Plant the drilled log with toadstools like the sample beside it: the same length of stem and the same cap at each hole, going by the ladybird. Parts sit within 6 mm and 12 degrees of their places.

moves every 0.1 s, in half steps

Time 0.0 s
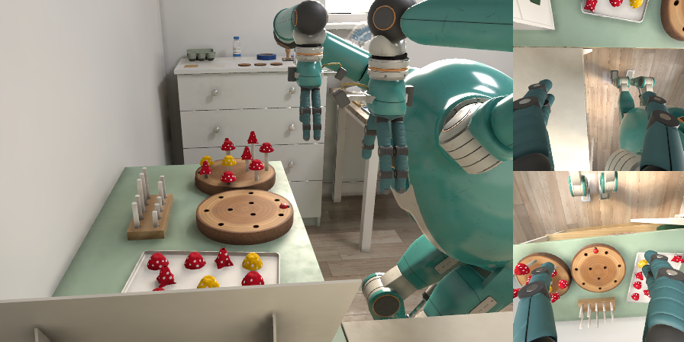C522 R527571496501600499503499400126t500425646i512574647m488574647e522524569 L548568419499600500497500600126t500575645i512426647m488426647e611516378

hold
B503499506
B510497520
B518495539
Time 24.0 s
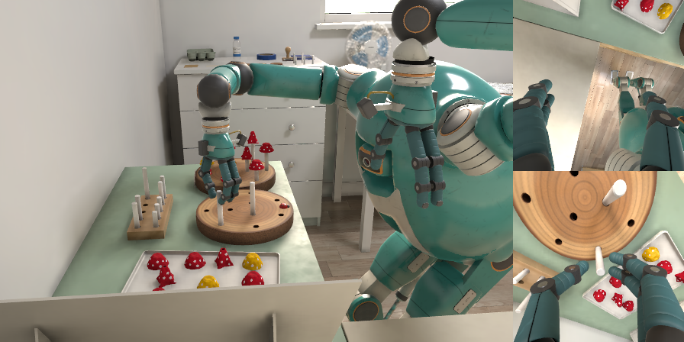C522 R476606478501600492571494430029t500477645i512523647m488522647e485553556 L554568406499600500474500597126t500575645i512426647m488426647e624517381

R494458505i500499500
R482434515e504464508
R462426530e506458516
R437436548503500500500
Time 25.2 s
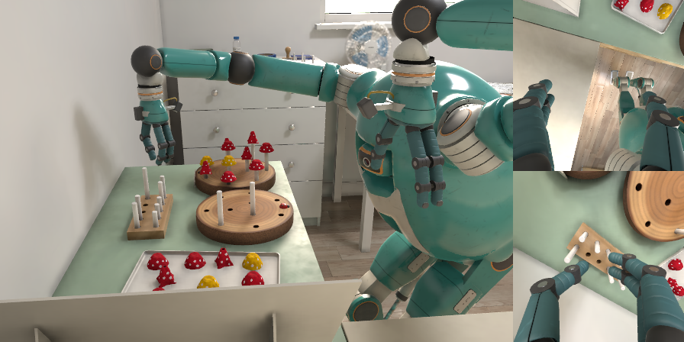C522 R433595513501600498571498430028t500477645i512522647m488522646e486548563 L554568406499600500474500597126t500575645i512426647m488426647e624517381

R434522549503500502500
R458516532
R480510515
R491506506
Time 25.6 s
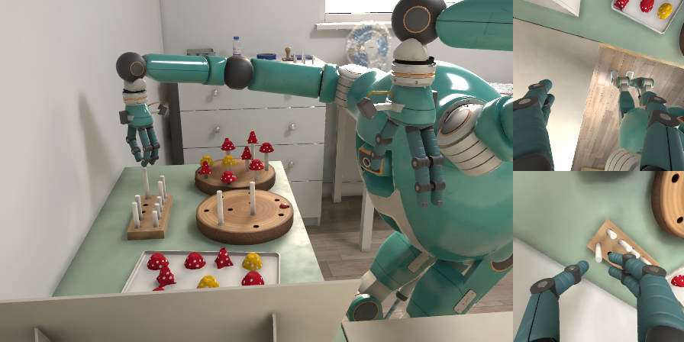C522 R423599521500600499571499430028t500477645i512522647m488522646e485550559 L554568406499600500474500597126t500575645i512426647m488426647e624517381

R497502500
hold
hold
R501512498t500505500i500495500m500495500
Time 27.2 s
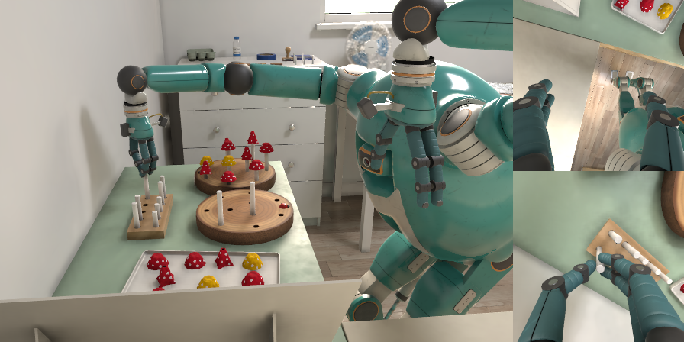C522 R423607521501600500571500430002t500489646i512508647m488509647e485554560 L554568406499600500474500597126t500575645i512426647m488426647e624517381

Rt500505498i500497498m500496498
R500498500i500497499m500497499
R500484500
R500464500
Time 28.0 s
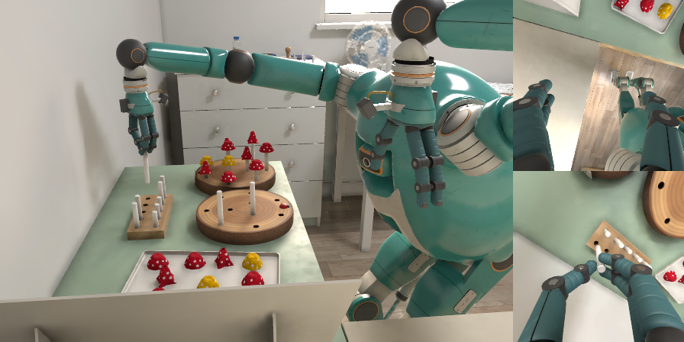C522 R424591520500600500571500430001t500490645i512508647m488508647e486545559 L554568406499600500474500597126t500575645i512426647m488426647e624517381

R583464451502500501500
R600498441
R605528437
R601542439
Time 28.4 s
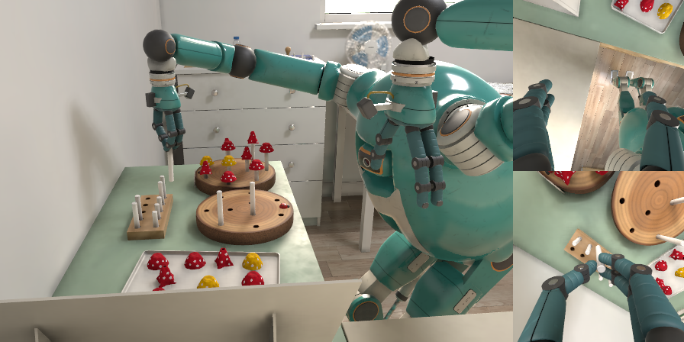C522 R446587506500600501571501430001t500490645i512508647m488508647e487544565 L554568406499600500474500597126t500575645i512426647m488426647e624517381

R593552443498500499500e498518506
R582554450e496516495
R556542466
R534530480
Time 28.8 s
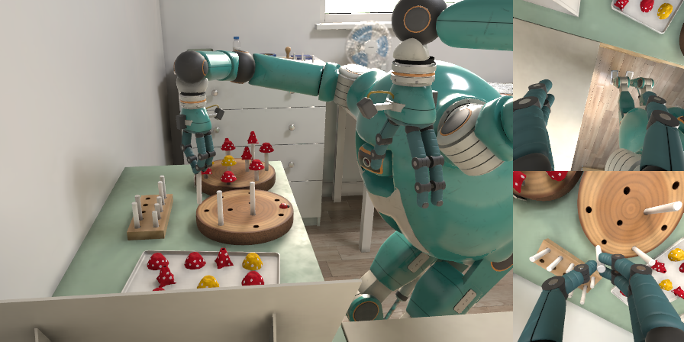C522 R463597496500600501571500430001t500490645i512508647m488508647e486548565 L554568406499600500474500597126t500575645i512426647m488426647e624517381

R513514492
hold
hold
hold
R500500500
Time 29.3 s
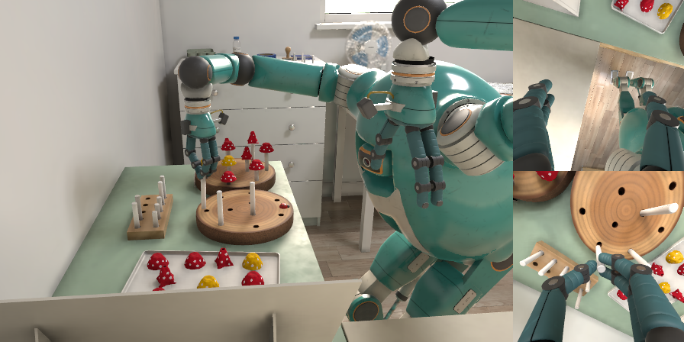C522 R465599495500600500571500430001t500490645i512508647m488508647e486548565 L554568406499600500474500597126t500575645i512426647m488426647e624517381

hold
R503502502498500499500
R507504505498500496500
R507506505
R502510501
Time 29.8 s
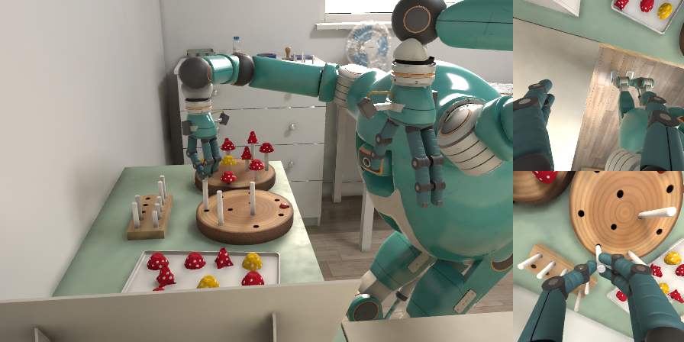C522 R466600496502600499571498430001t500490645i512508647m488508647e486549566 L554568406499600500474500597126t500575645i512426647m488426647e624517381

R500512500
R500512500
R500512500
R500512500
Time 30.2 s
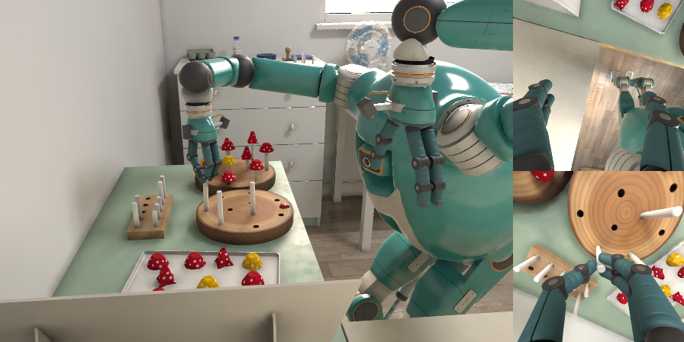C522 R466602496502600499571498430001t500490645i512508647m488508647e486550566 L554568406499600500474500597126t500575645i512426647m488426647e624517381

R500512500
R500512500
R500512500
R500512500
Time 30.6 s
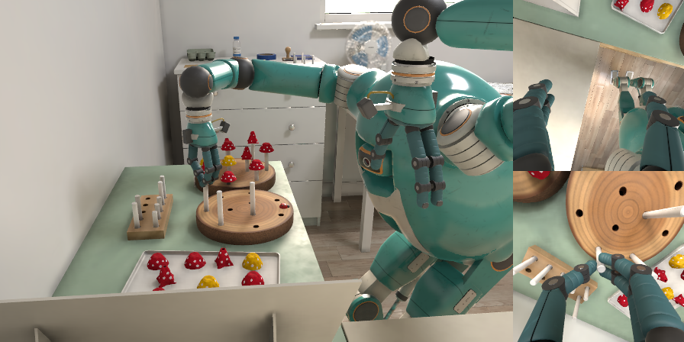C522 R466605496502600499571498430001t500490645i512508647m488508647e486552567 L554568406499600500474500597126t500575645i512426647m488426647e624517381

R500512500
R501510498
R500500500
hold
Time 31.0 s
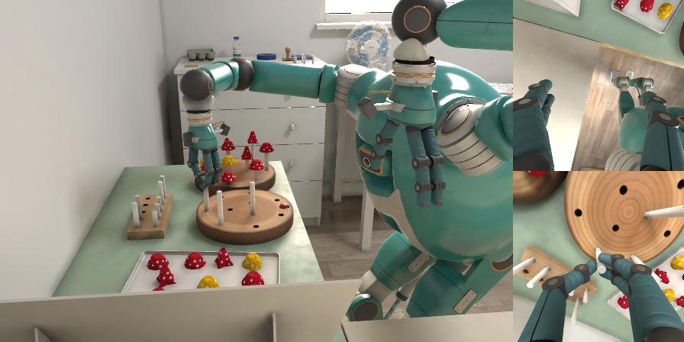C522 R466606496502600499571498430000t500491645i512508647m488507646e486553566 L554568406499600500474500597126t500575645i512426647m488426647e624517381

hold
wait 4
Rt500500499i500500499m500501499
Rt500493500i500507500m500508500
Rt500488500i500513500m500513500
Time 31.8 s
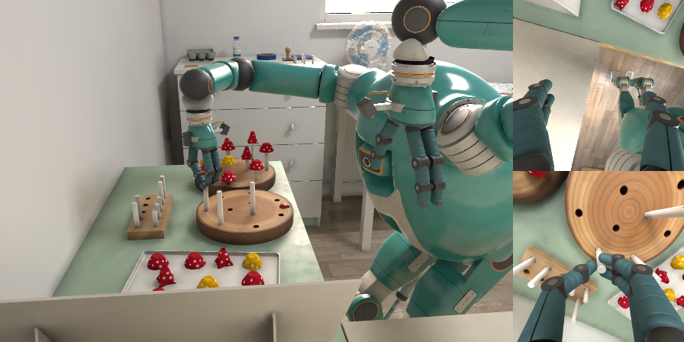C522 R466606496502600499571498430001t500490645i512508647m488508646e486552567 L554568406499600500474500597126t500575645i512426647m488426647e624517381

Rt500488501i500513500m500513501
Ri500510500m500509501
Ri500504500m500504500
hold
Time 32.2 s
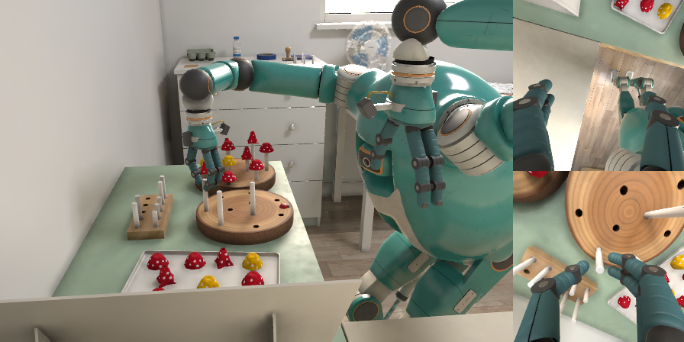C522 R466606496502600499571498430027t500478646i512522647m488521647e486552567 L554568406499600500474500597126t500575645i512426647m488426647e624517381

R501498498
R501484498
R500468500
R487458508
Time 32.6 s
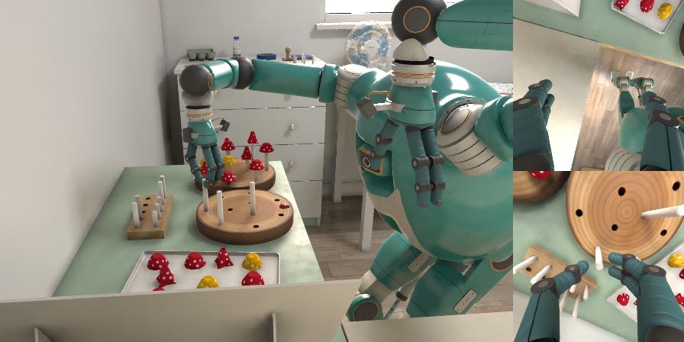C522 R466603495502600499571498430028t500477646i512522647m488522646e486551566 L554568406499600500474500597126t500575645i512426647m488426647e624517381

R469458517
R435476533502500501500
R405504546
R392528554500500503500
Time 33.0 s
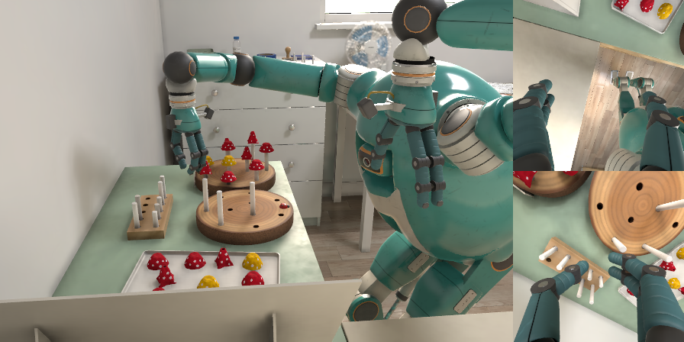C522 R453598502502600500571499430028t500477646i512522647m488522646e486550567 L554568406499600500474500597126t500575645i512426647m488426647e624517381

R394540553
R420536541
R448528525
R475516512
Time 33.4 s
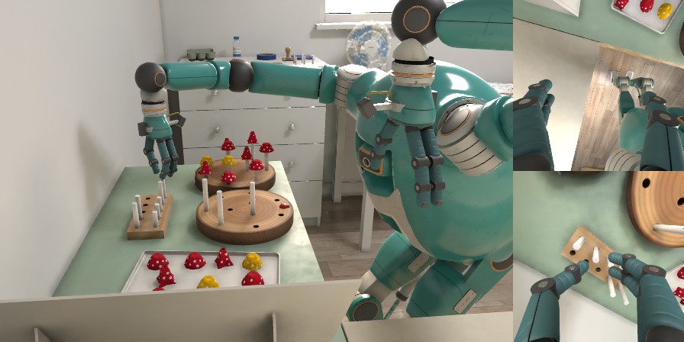C522 R435604511501600499571499430028t500477646i512522647m488522646e486554565 L554568406499600500474500597126t500575645i512426647m488426647e624517381

Re500496500
R497500500
hold
hold
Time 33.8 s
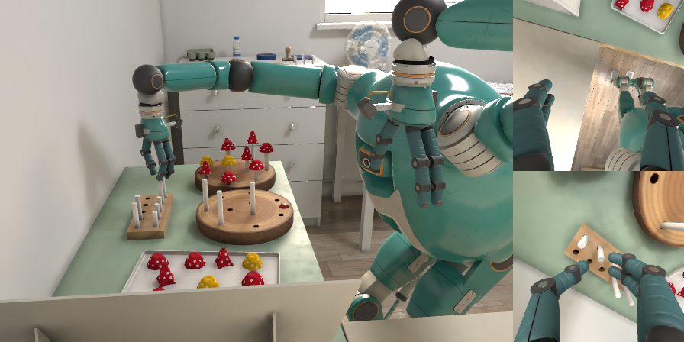C522 R434605512500600500571500430028t500477646i512522647m488522646e486553565 L554568406499600500474500597126t500575645i512426647m488426647e624517381

hold
hold
hold
hold
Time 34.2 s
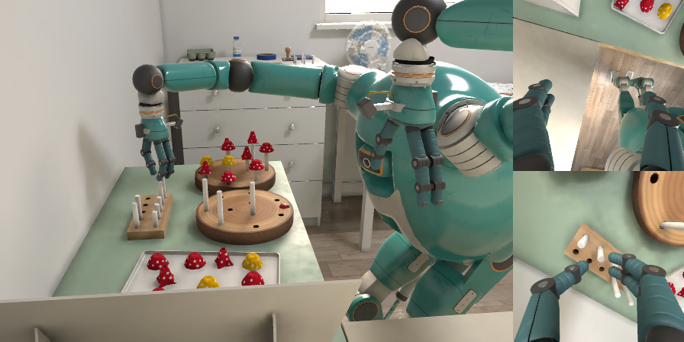C522 R434605512500600500571500430028t500477646i512522647m488522646e486553565 L554568406499600500474500597126t500575645i512426647m488426647e624517381

hold
R503514500t500505500i500495500m500495500
R504528498502500501500
R501534498t500505500i500495500m500495500
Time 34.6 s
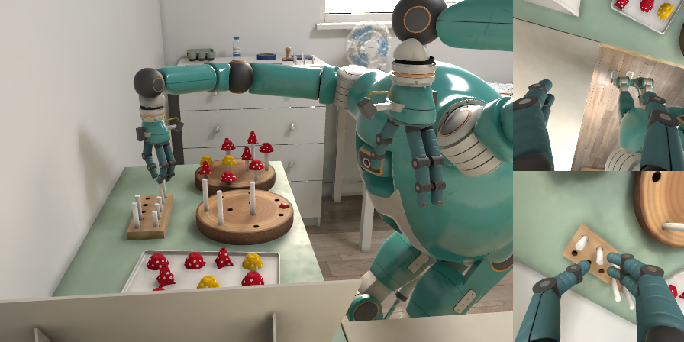C522 R435608512500600500571500430021t500480646i512519647m488519647e485554565 L554568406499600500474500597126t500575645i512426647m488426647e624517381

R501530498t500505500i500495500m500495500
R500524500t500505500i500495500m500495500
R500514500t500505500i500495500m500495500
R500506500t500505500i500495500m500495500
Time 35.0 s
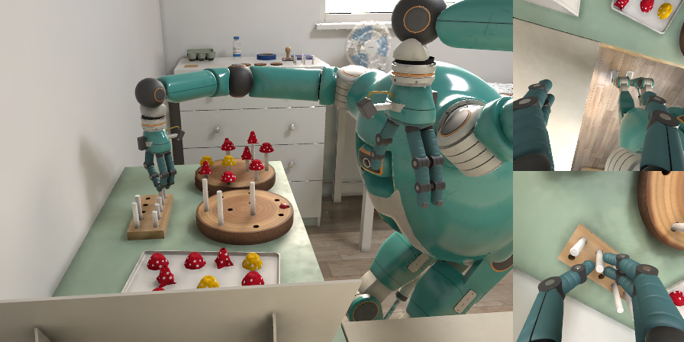C522 R435613511499600500571501430012t500486646i512514647m488514647e485557565 L554568406499600500474500597126t500575645i512426647m488426647e624517381

R500502500t500505500i500495500m500495500
Rt500505500i500495500m500495500
Rt500503500i500495500m500495500
Rt500502499i500498499m500498499
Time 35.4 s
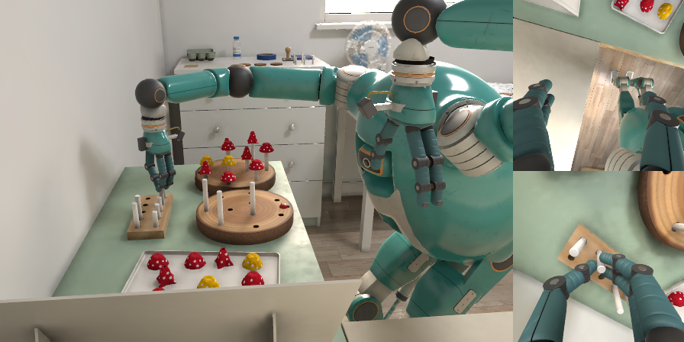C522 R435613511499600500571501430002t500490646i512509647m488510647e485557565 L554568406499600500474500597126t500575645i512426647m488426647e624517381

Rt500504498i500498499m500498499
hold
Rt500505498i500496499m500496499
R500498500
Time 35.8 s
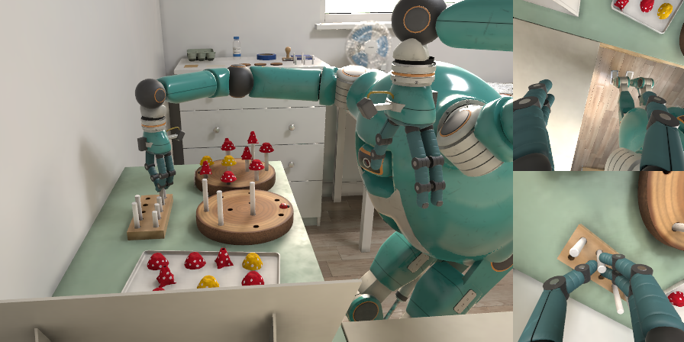C522 R435613511499600500571501430001t500491646i512509647m488509647e485557565 L554568406499600500474500597126t500575645i512426647m488426647e624517381

R500484500
R502466501
R513452499
R531444497
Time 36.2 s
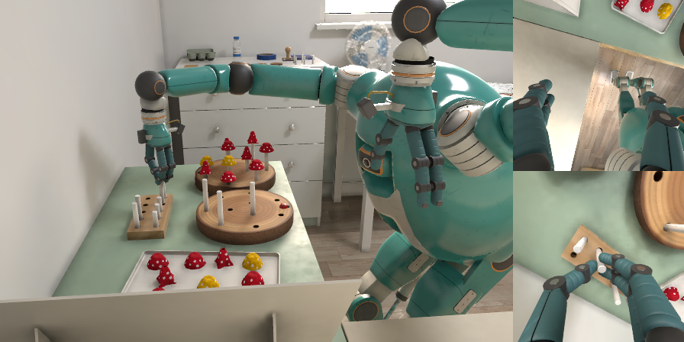C522 R436607511499600500571501430000t500491646i512509647m488508647e486554566 L554568406499600500474500597126t500575645i512426647m488426647e624517381

R568450494e509468536
R599462491
R619474490
R629486490
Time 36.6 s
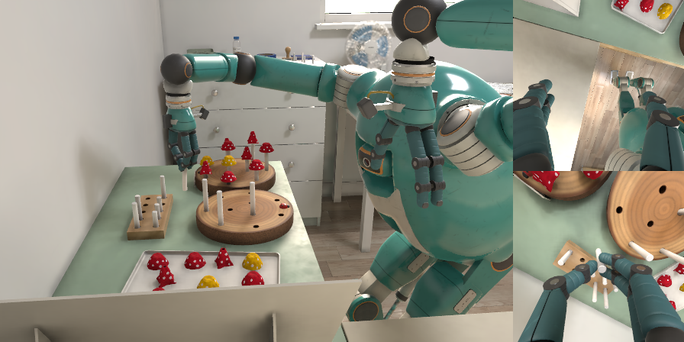C522 R455598509499600500571501430000t500491646i512509647m488508647e488549575 L554568406499600500474500597126t500575645i512426647m488426647e624517381

R630500489e509490533
R628510487500500500500
R622520490
R606530491
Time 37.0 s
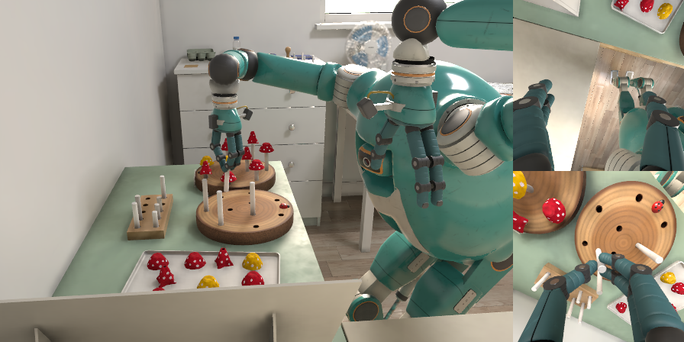C522 R482600507499600500571501430000t500491646i512509647m488508647e490548580 L554568406499600500474500597126t500575645i512426647m488426647e624517381

R575530491
R543524494
R519516497
hold
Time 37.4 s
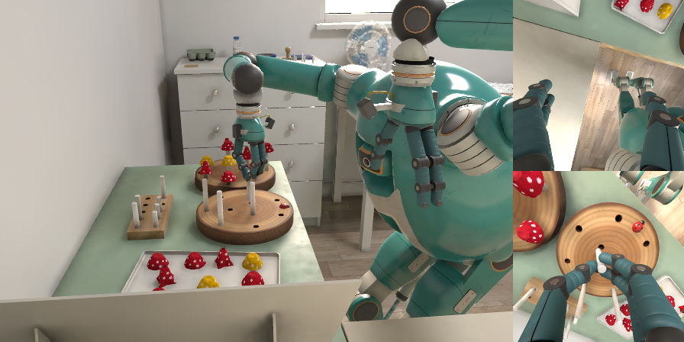C522 R493605506499600500571501430000t500491646i512509647m488508647e489550579 L554568406499600500474500597126t500575645i512426647m488426647e624517381

hold
hold
R502500501498500496500
R505502503496500492500
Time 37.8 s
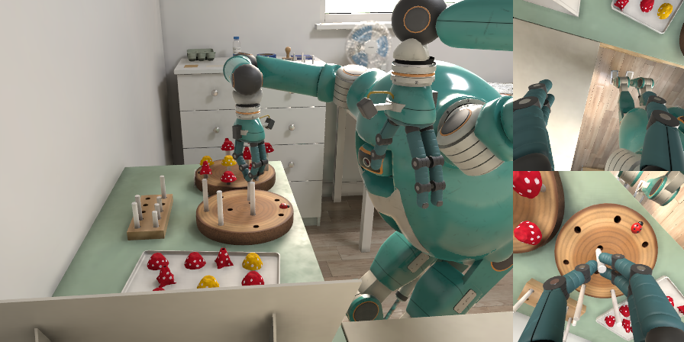C522 R494605506502600499571499430000t500491646i512509647m488508647e489550579 L554568406499600500474500597126t500575645i512426647m488426647e624517381

R505506503496500492500
R502510501
R500512500
R500512500
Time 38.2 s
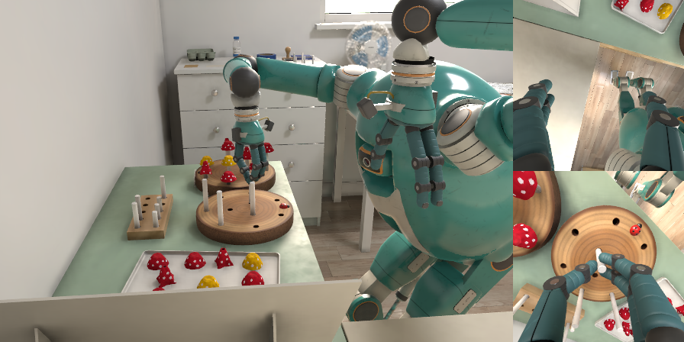C522 R494607506504600498571496430000t500491646i512509647m488508647e489552581 L554568406499600500474500597126t500575645i512426647m488426647e624517381

R500512500
R500512500
R501510498e500496500
R501510498
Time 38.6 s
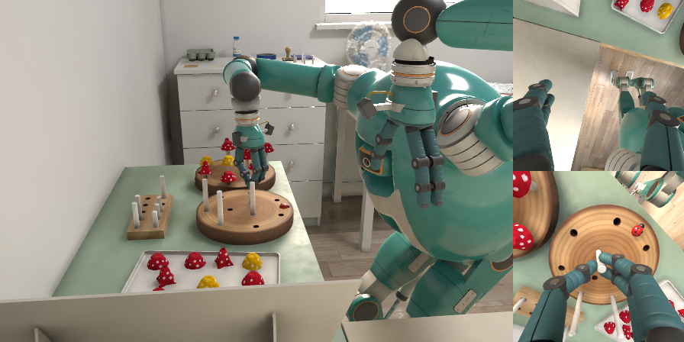C522 R494610506504600498571496430000t500491646i512509647m488508647e489553581 L554568406499600500474500597126t500575645i512426647m488426647e624517381

R500510500
R499512502
R500512500
R500512500
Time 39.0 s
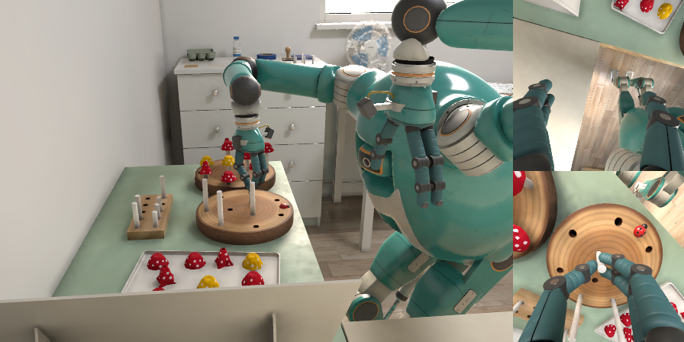C522 R494612506504600498571496430000t500491646i512509647m488508647e489553581 L554568406499600500474500597126t500575645i512426647m488426647e624517381

R500510500
R500500500
hold
hold
R500500500
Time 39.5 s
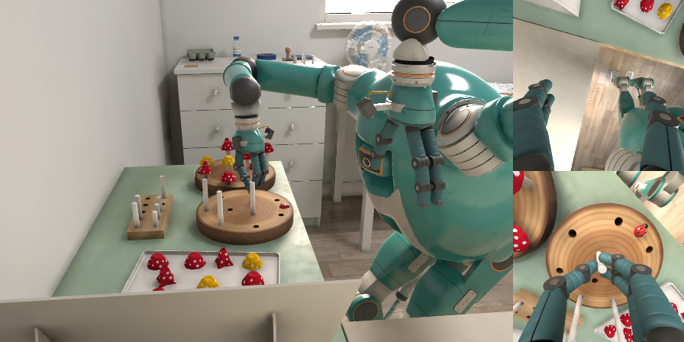C522 R494612506504600498571496430000t500491645i512508647m488508647e489554581 L554568406499600500474500597126t500575645i512426647m488426647e624517381

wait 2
Rm500498499
Rt500499499i500501499m500502499
Rt500491500i500508499m500509499
Rt500486500i500513499m500513500
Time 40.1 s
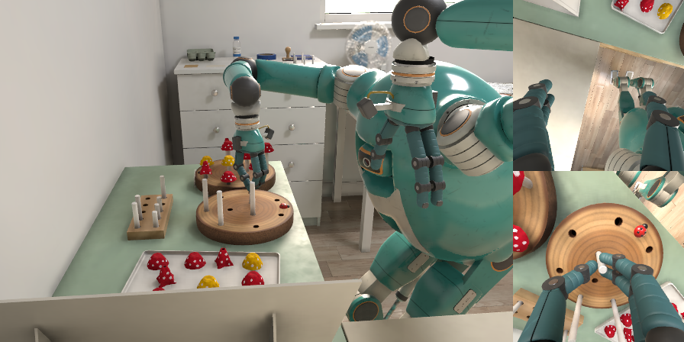C522 R494612506504600498571496430004t500489645i512510646m488510646e489554581 L554568406499600500474500597126t500575645i512426647m488426647e624517381

Ri500513500m500513500
Ri500508500m500508500
Rm500503500
hold
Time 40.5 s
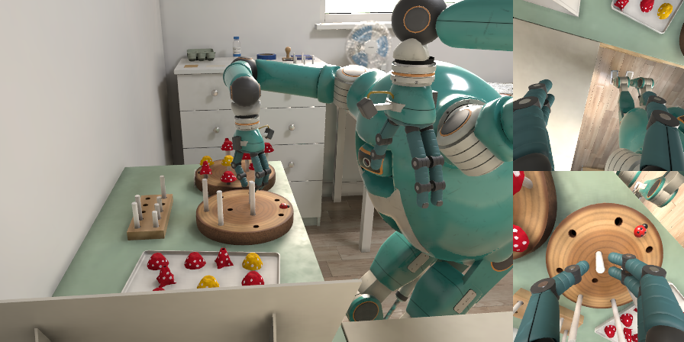C522 R494612506504600498571496430028t500477645i512522646m488522646e489554581 L554568406499600500474500597126t500575645i512426647m488426647e624517381

R500496500
R500482500
R497466500
R485452504
